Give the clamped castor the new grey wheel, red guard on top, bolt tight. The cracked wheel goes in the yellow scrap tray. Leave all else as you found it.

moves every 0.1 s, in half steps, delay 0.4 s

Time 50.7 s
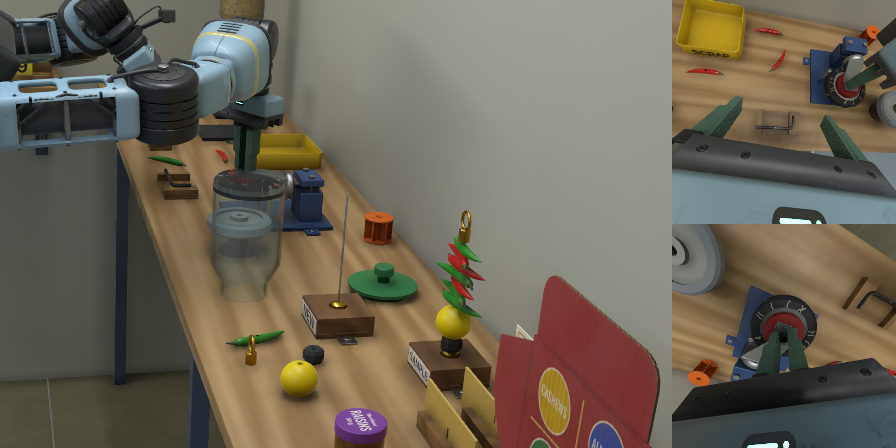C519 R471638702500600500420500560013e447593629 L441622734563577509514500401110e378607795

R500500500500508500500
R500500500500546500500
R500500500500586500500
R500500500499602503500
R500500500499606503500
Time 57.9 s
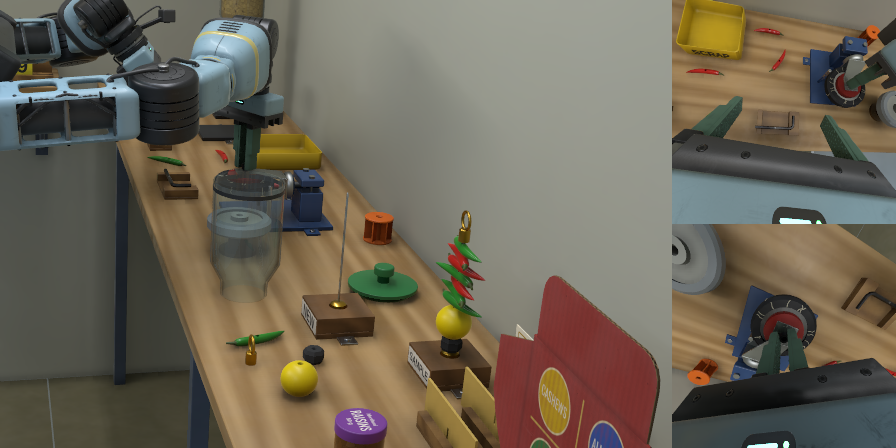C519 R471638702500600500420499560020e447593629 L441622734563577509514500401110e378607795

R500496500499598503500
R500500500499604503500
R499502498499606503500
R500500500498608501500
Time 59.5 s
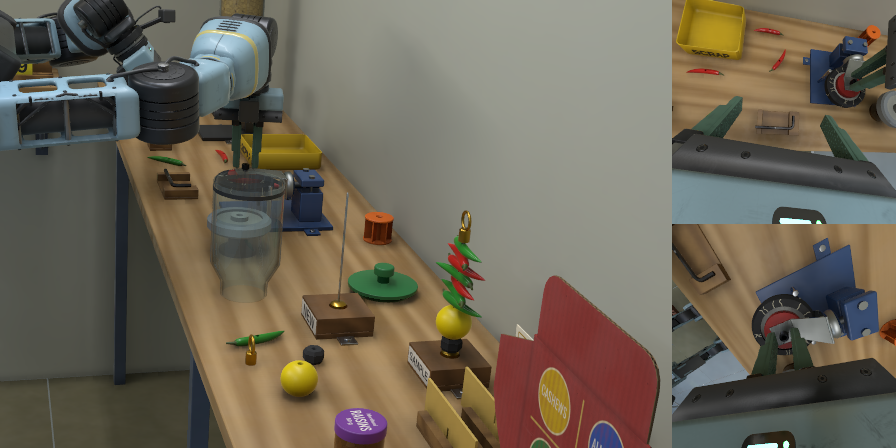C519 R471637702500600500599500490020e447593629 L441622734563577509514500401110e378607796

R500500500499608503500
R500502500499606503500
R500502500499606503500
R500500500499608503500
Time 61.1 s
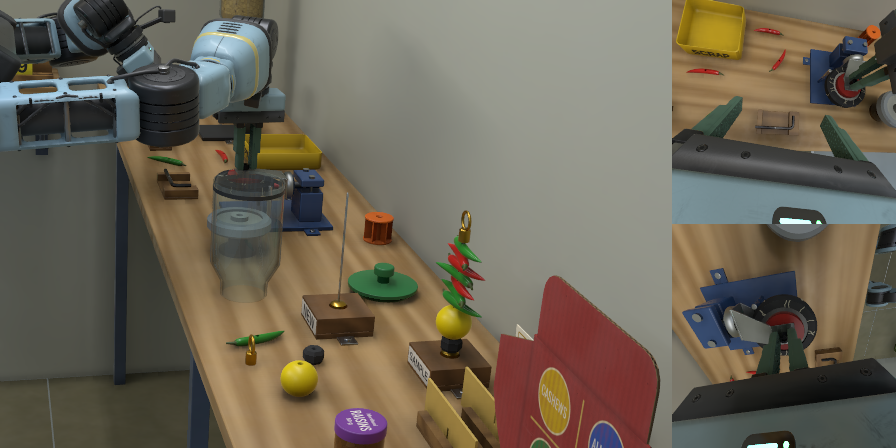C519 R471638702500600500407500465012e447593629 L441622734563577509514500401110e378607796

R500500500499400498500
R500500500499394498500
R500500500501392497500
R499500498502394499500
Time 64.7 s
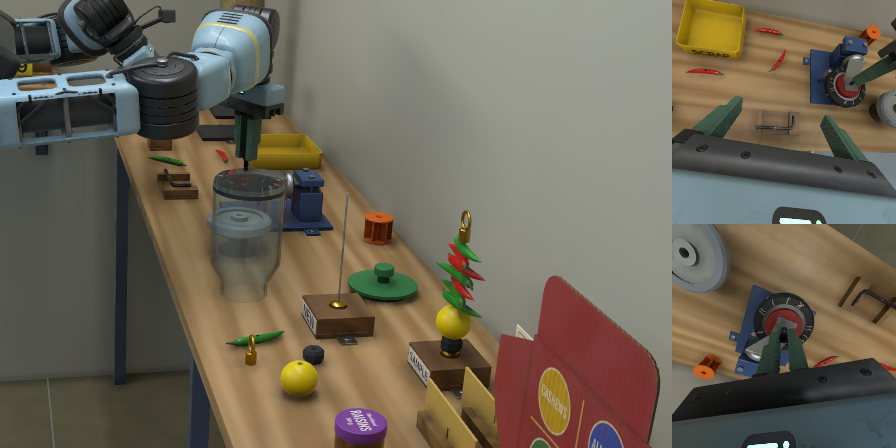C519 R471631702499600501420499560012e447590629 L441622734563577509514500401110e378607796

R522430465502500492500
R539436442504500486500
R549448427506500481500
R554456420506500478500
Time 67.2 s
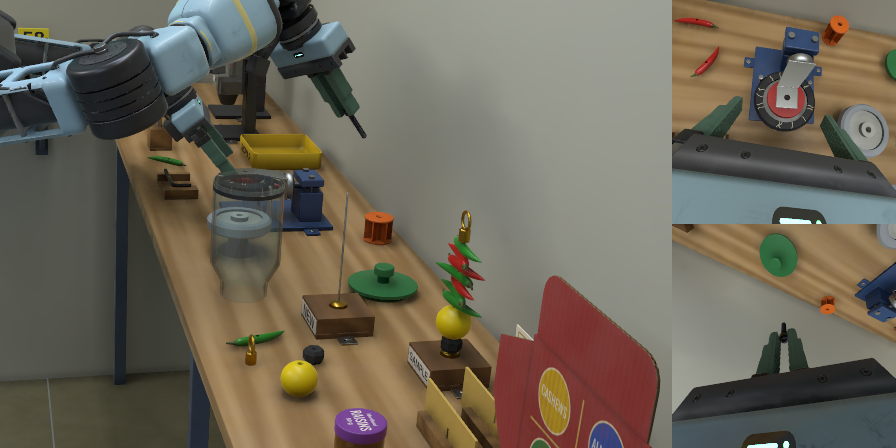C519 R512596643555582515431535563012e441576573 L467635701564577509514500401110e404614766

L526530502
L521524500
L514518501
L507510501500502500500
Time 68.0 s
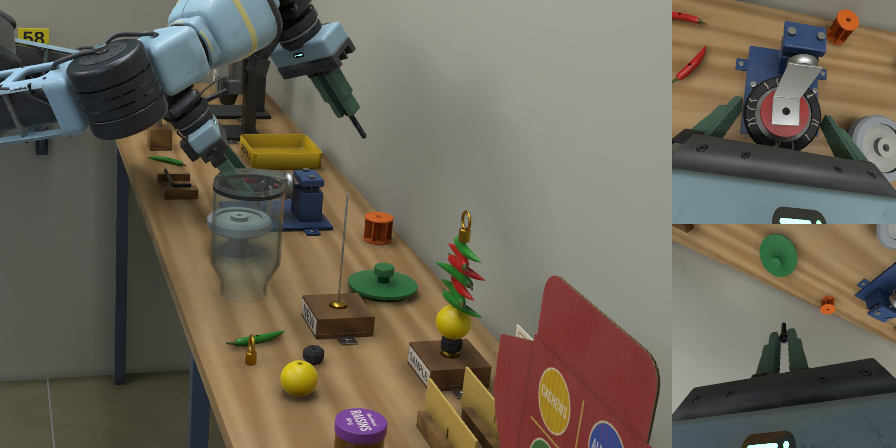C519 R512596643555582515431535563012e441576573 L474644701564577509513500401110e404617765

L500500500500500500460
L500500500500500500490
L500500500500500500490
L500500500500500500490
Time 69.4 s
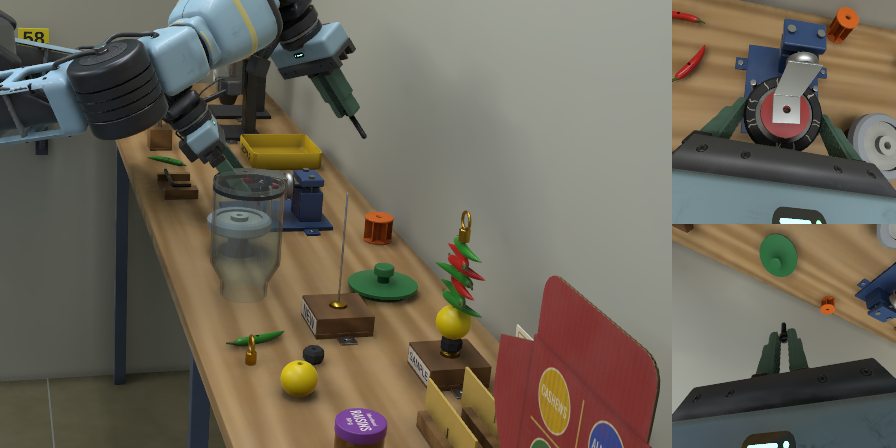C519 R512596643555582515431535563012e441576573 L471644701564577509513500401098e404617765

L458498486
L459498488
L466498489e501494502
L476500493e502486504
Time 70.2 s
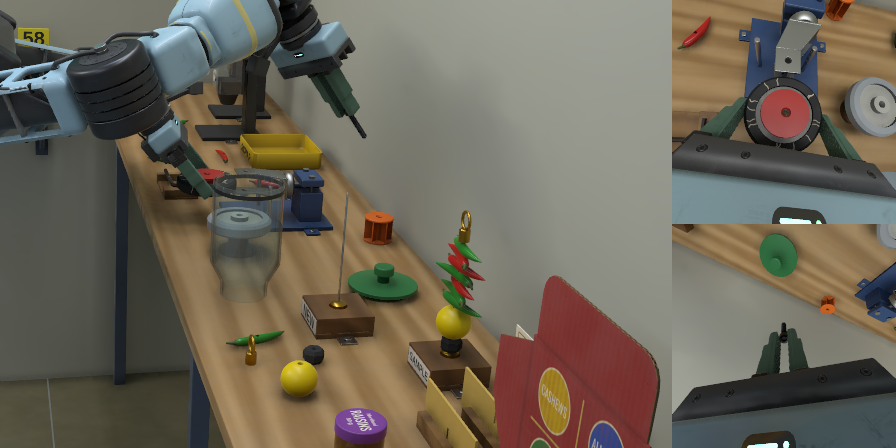C519 R512596643555582515431535563012e441576573 L457644697564577509513500401098e403617766

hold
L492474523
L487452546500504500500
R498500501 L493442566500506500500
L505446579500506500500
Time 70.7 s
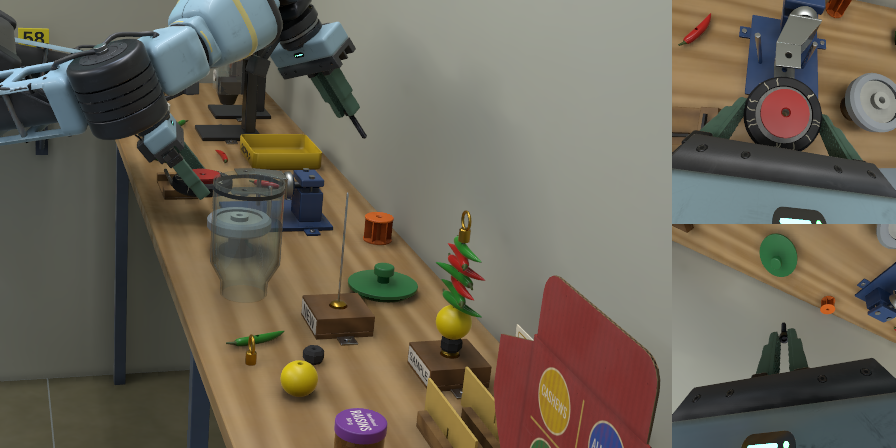C519 R512596643555582515431535563012e441576573 L456644697564577509513500401098e404617766

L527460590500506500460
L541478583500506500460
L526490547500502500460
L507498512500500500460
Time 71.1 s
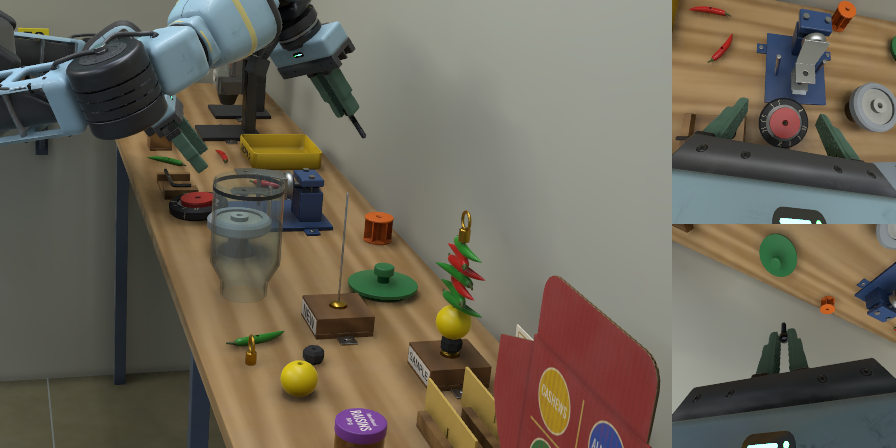C519 R511596643555582515431535563012e441576573 L456631713564577506509500400089e397611778

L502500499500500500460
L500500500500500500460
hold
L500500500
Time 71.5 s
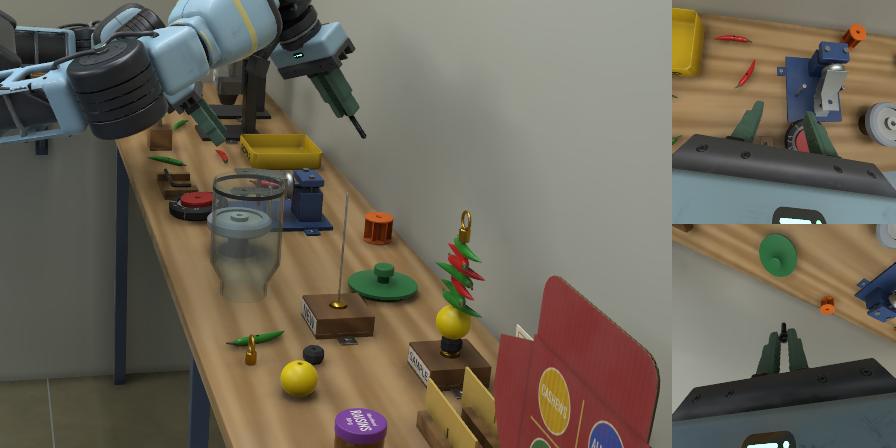C519 R511596643555582515431535563012e441576573 L461629721564577505507500400041e391610785

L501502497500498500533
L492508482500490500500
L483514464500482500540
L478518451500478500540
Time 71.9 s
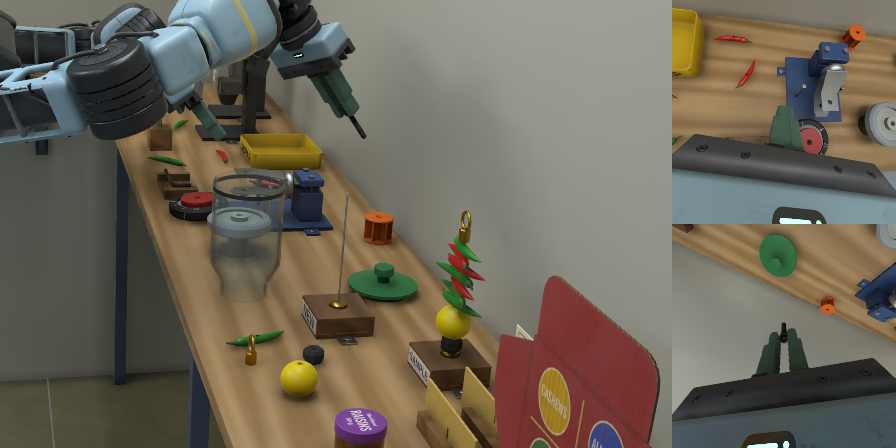C519 R511596643555582515431535563012e441576573 L461629721564577505507500400000e391610785

L476522445500476500540e545494445
L476526447500476500540e541476450
L478532452502480499540e535472456
L483540464500486500539e525480463
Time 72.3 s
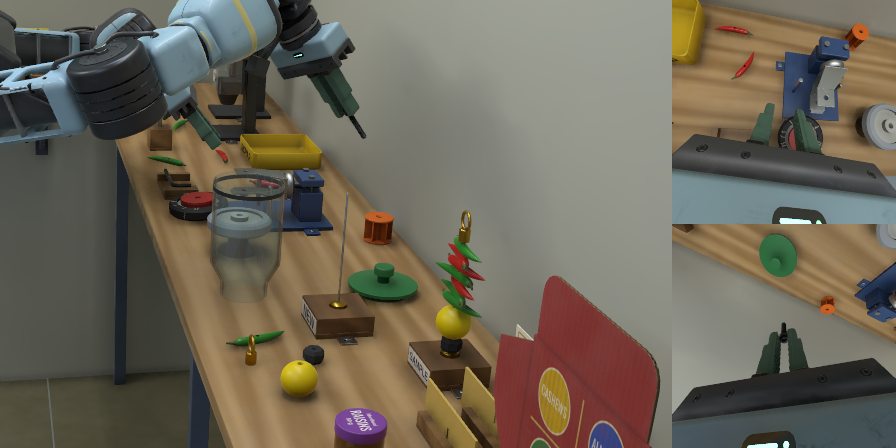C519 R511596643555582515431535563012e441576573 L457633713563577513521499402049e396611778

L488546474e515486478
L493540483e508490489
L495528491501500502500e505494493
L497514495e503498496
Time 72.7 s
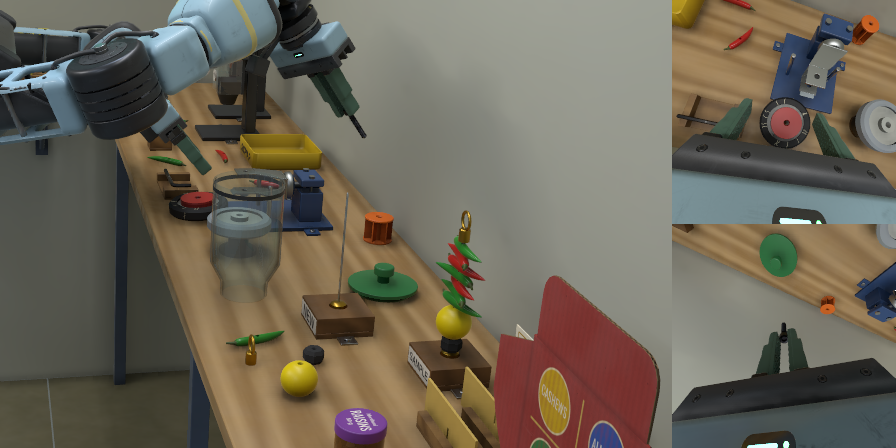C519 R511596643555582515431535563012e441576573 L453641704561576521534500406107e404607768

L499506498e501500497
hold
hold
hold
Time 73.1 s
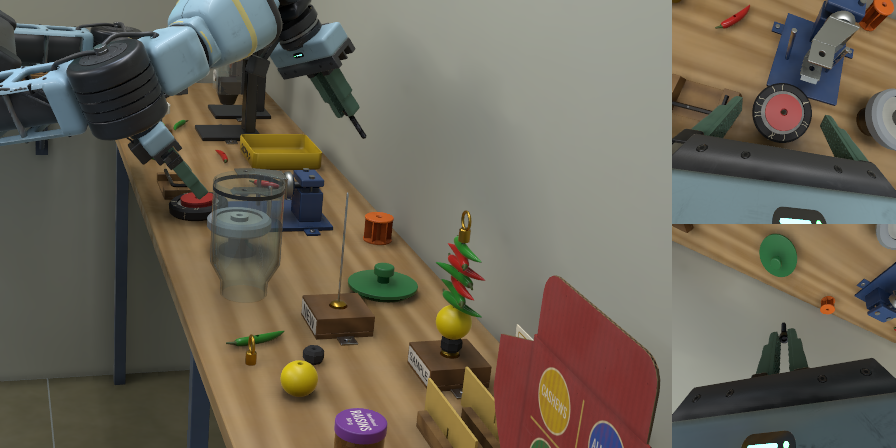C519 R511596643555582515431535563012e441576573 L452646702560577522534500406110e405605766

L496516497
L494532497
L502538499
L514536504
L517528506
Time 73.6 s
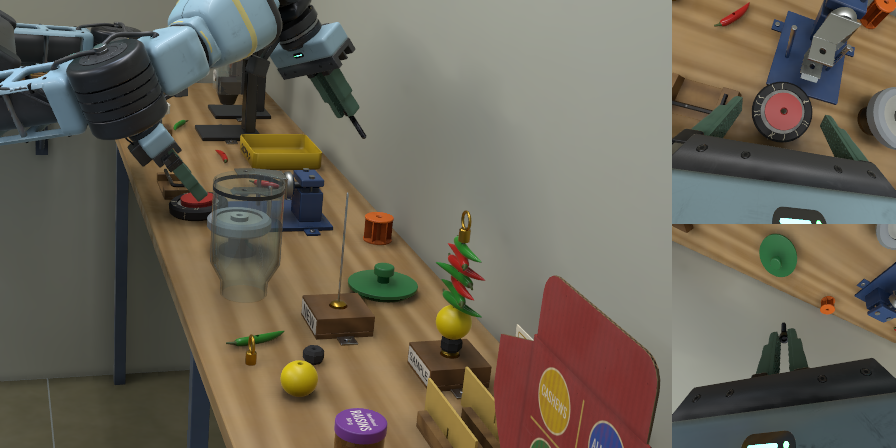C519 R511596643555582515431535563012e441576573 L452646702560577522534500406110e405606766

L515520506
L508510502
hold
hold
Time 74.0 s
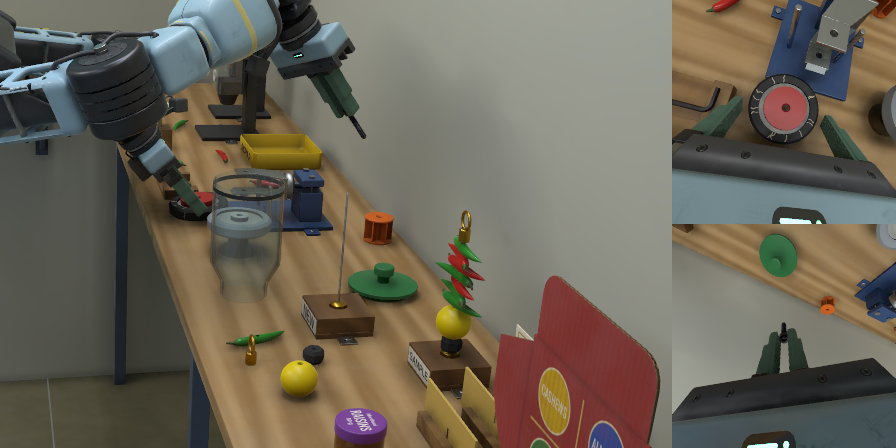C519 R511596643555582515431535563012e441576573 L453654702560577522534500406110e405610766

L500500500500500500460
L500500500500500500460
L500500500500500500460
L500500500500500500490
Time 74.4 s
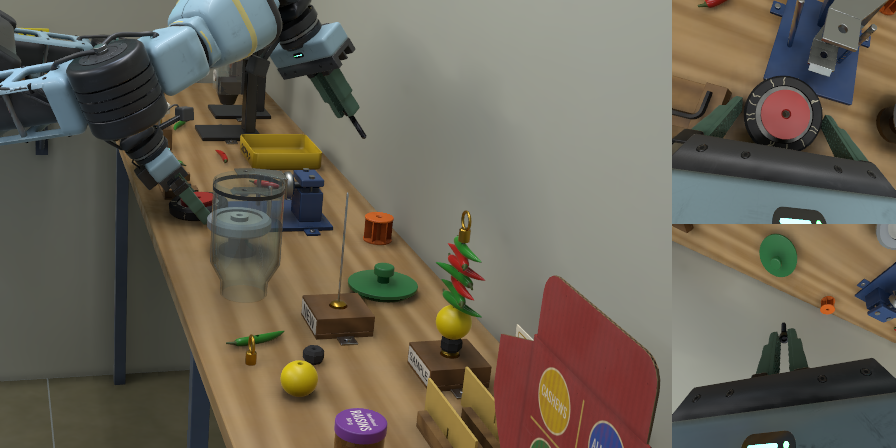C519 R511596643555582515431535563012e441576573 L454656702560577522534500406110e405611766

L500500500500500500490
L500500500500500500490
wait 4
L500468500
L500434500
L498414508499502498500e499450510
L494414519499504498500e490446524
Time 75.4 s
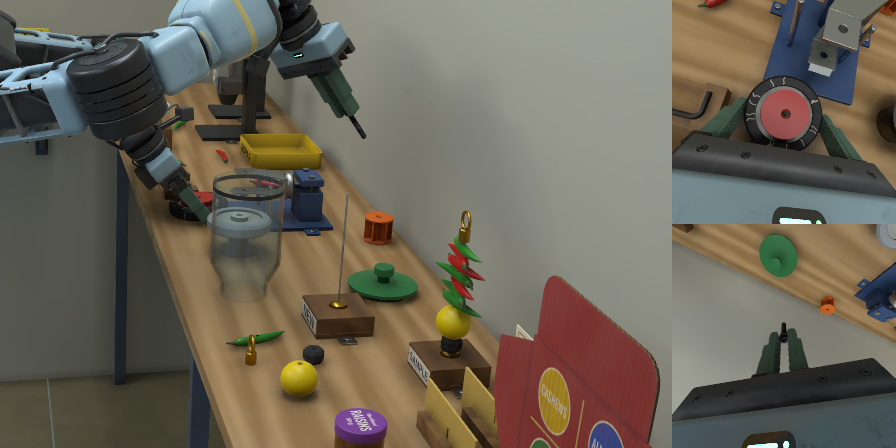C519 R511596643555582515431535563012e441576573 L454656702560577522534501406099e405611766

L494422542500510500500
L495438566500516500500
L518456586500520500500
L545472594500520500500
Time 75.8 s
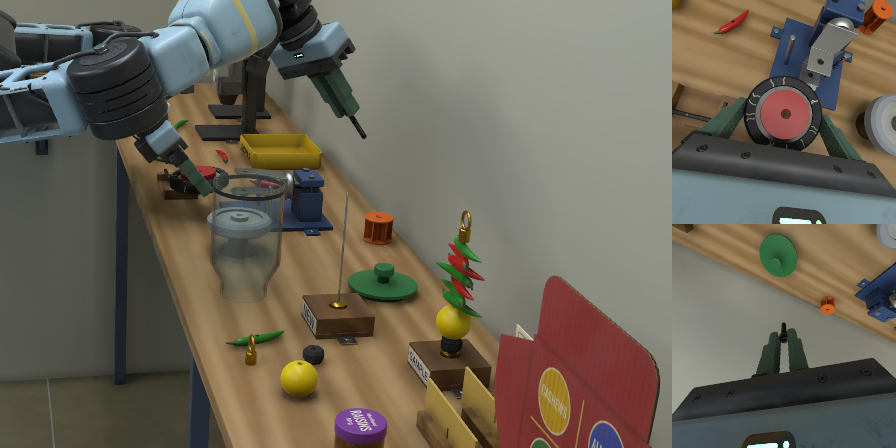C519 R511596643555582515431535563012e441576573 L454640704561576521532500405099e404602769

L566482596500518500500
L574488594499516498500e451498543
L574490594499516498500
L571492591499516498500
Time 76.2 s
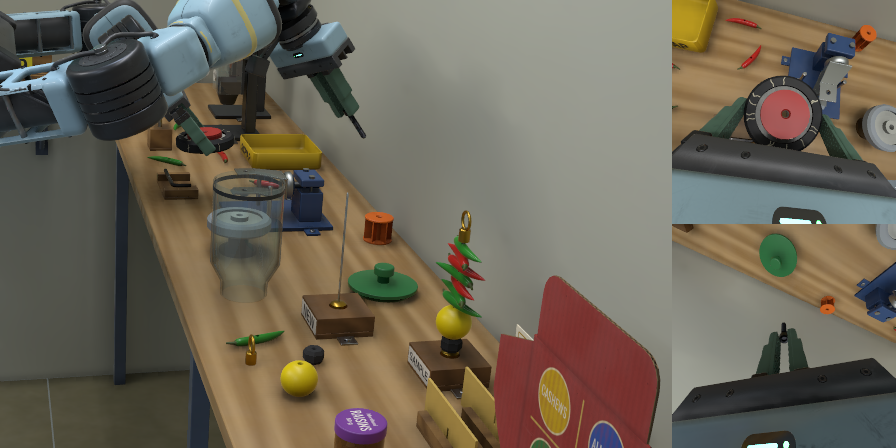C519 R511596643555582515431535563012e441576573 L458630722563577512519500402099e391597785

L559496575500514500500
L544494551502510499500
L523496526501506497500
L507498508
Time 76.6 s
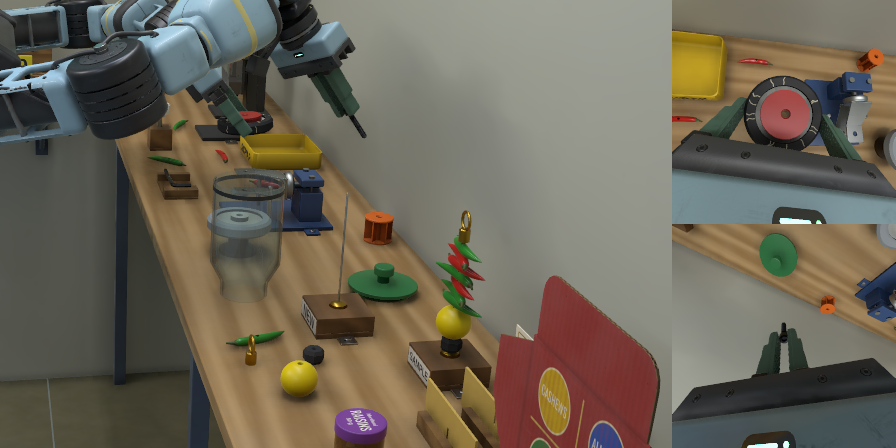C519 R511596643555582515431535563012e441576573 L476627744564577503505499400099e383598792

hold
hold
hold
hold
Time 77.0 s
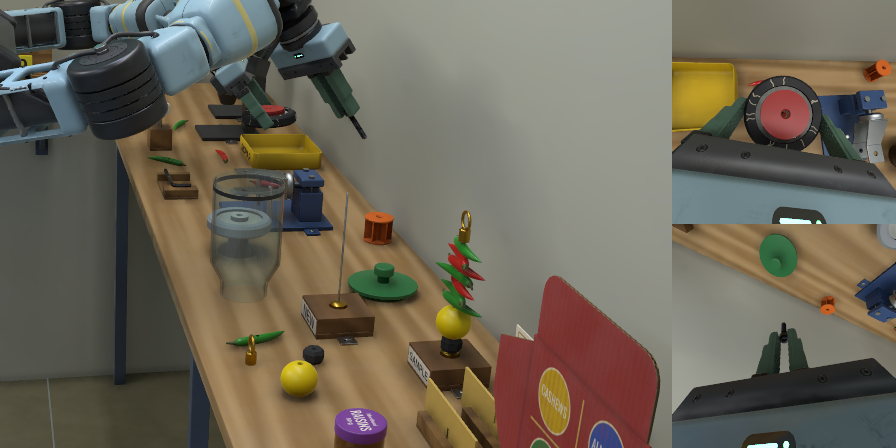C519 R511596643555582515431535563012e441576573 L480627750565576501501500400099e382598793

hold
L499500498
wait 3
L505502529500480500500
L509506559500458500500
L512508576500448500500e513492491
L513510582501444502500e515492490
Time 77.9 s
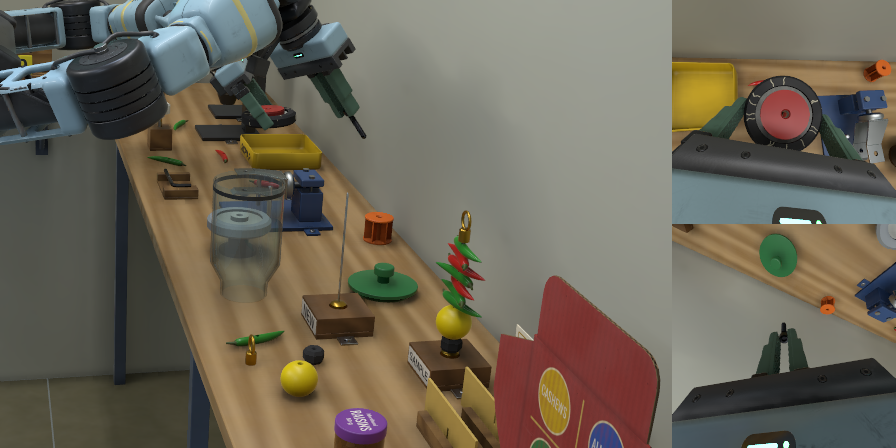C519 R511596643555582515431535563012e441576573 L480627749564576501501500400099e382598793

L514508584500442500500e523496483
L511510583500440500500e523500480
L509512584502442499500e527500478
L507528583501442502500e531506474
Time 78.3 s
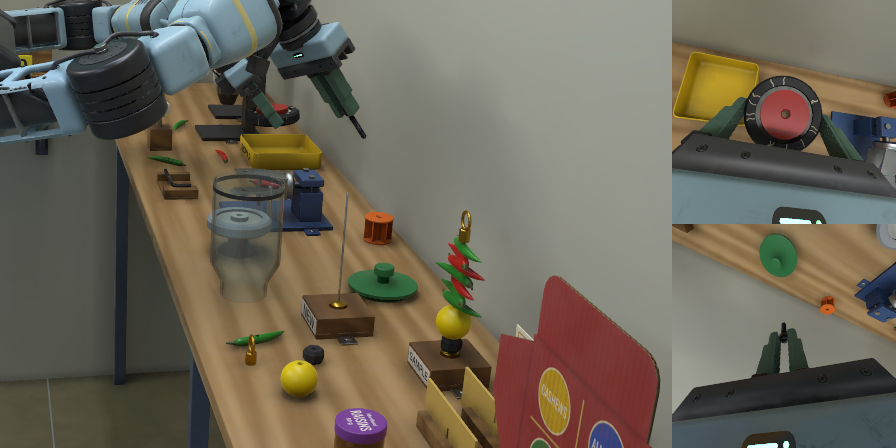C519 R511596643555582515431535563012e441576573 L483628762561577520531500405099e384597791

L507538576500450500500
L509548566502460499500
L505562547502472499500
L505560529500482500500
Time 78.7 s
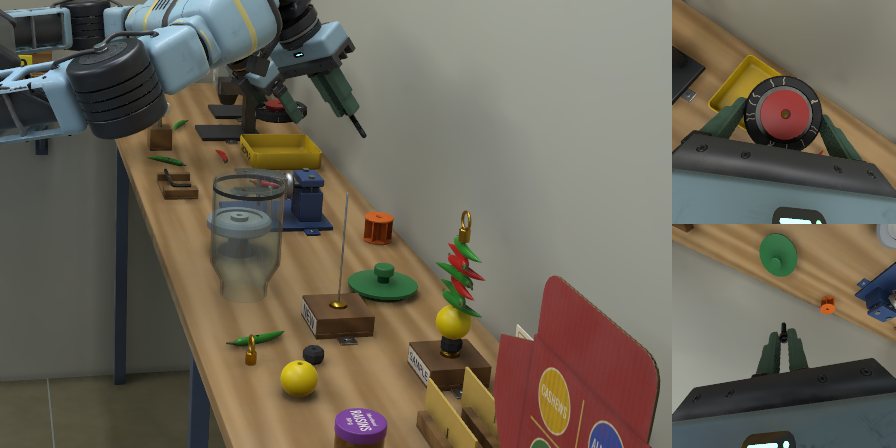C519 R511597643555582515431535563012e441576573 L485633783543577547573500432099e390598787

L501556515500492500500
L500548504
L500536500
L499524498
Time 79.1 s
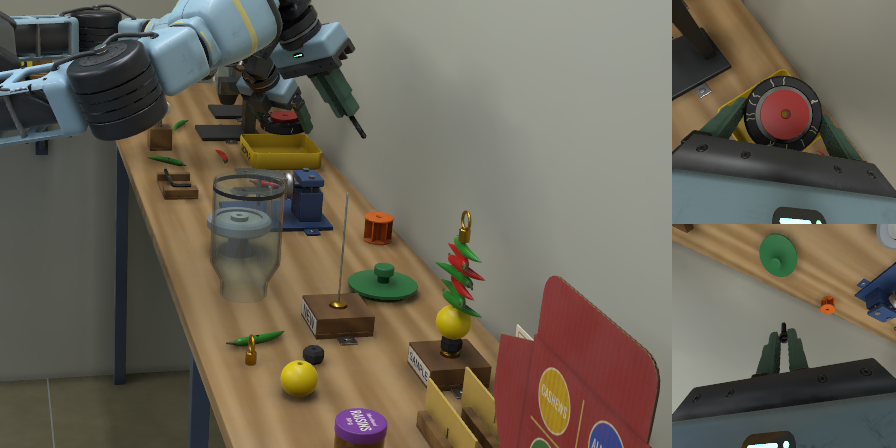C519 R511596643555582515431535563012e441576573 L487643793532577555587500450099e394603782

L499510498
hold
L500500500
hold
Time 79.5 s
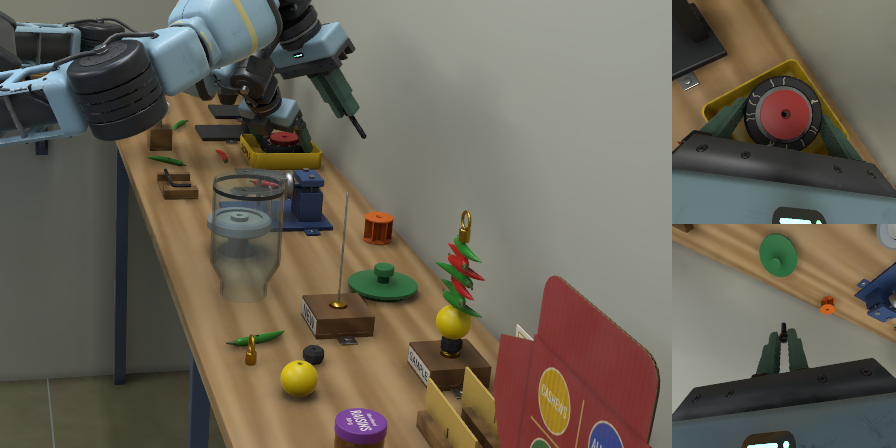C519 R511596643555582515431535563012e441576573 L487653795531577556588500452099e394607782

hold
L500502500
L500506500
L499510498
L499510498
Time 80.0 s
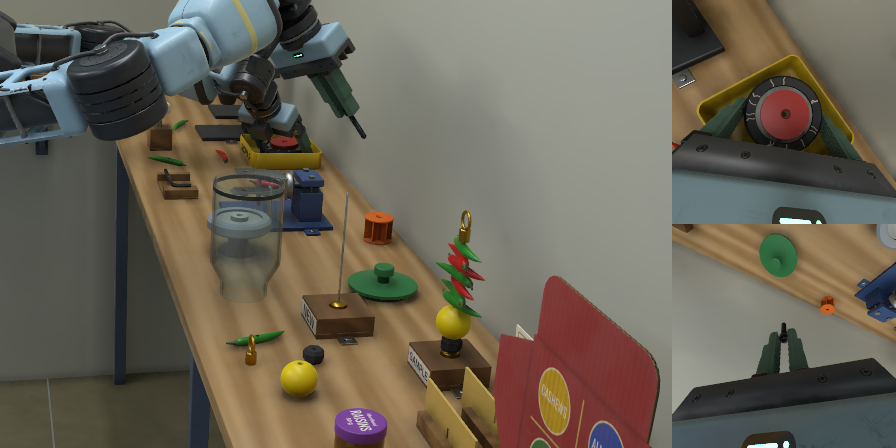C519 R511596643555582515431535563012e441576573 L487654795531577556587500452099e394608782

L500498500
hold
hold
hold
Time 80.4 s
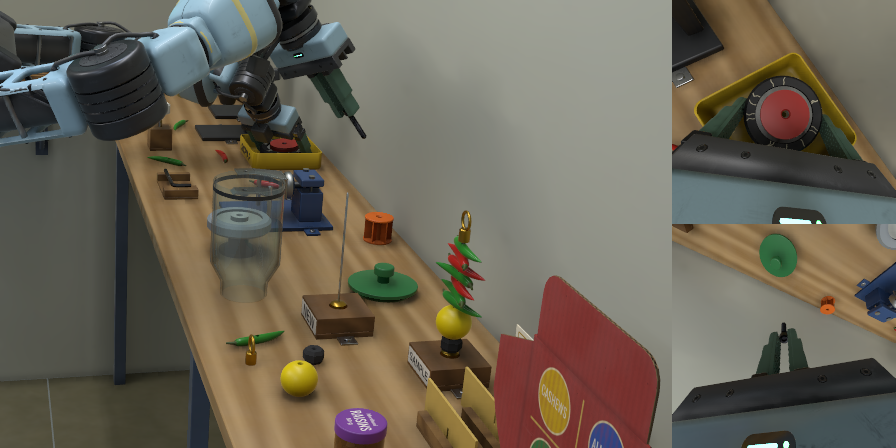C519 R511596643555582515431535563012e441576573 L487655795532577556587500452099e394608782

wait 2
L500500500500500500510
L499500498500500500507
L499500498
hold
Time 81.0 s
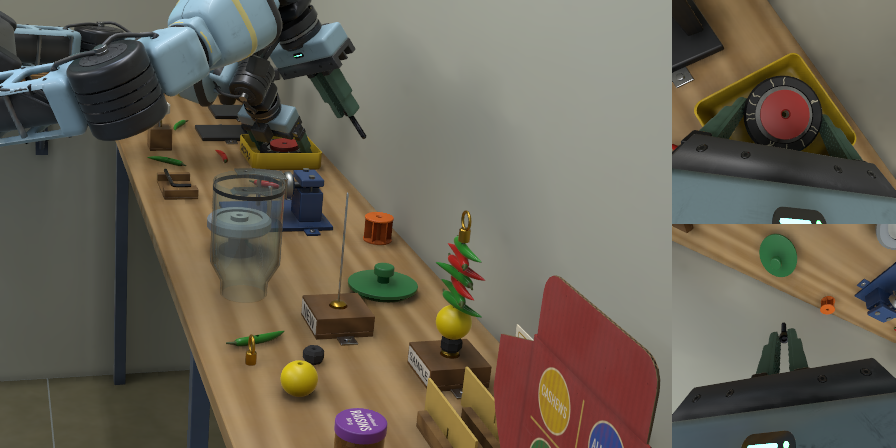C519 R511596643555582515431535563012e441576573 L487655795531577556587500451099e394608782

L500498500
L497486495
L494472489
L494468489496510505500
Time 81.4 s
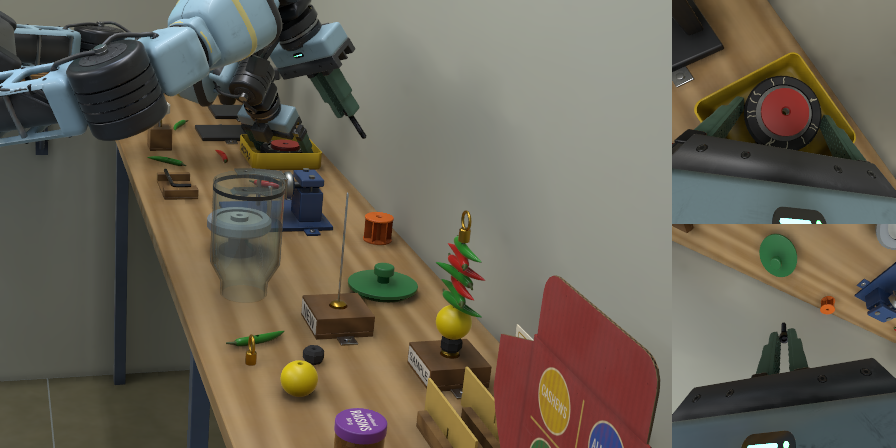C519 R511596643555582515431535563012e441576573 L487655795531577556587500451106e394608782

L499474494493524508500
L503482501490530510500
L503490501488532511500
L504494503487538514500
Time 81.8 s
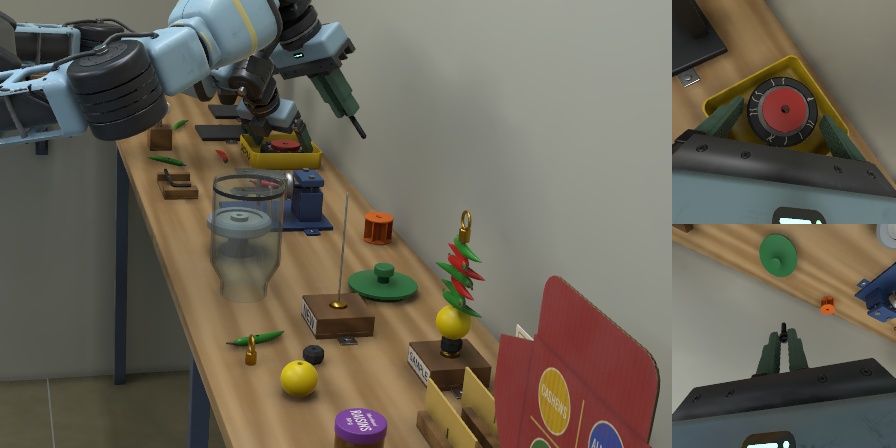C519 R511596643555582515431535563012e441576573 L486650793532578554586500449106e393606783

L506494503485544515500
L506492506485544515500
L503492505487540514500
L502494504488534511500
